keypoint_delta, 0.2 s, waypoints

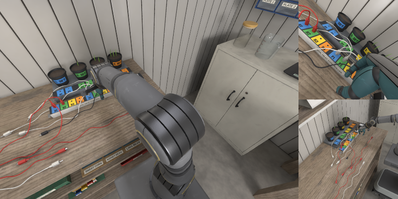R -228 454 427, -6 100 -3, -53 0 85, 14, tips 13 21 105, 13 58 105, 5 37 62. Base. Head -30 49. Camera 571, 0 75 66, 100 0 0

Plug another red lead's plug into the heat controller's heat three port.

R534512479543498531547498523t500500500i500500500m500500499 B500500500
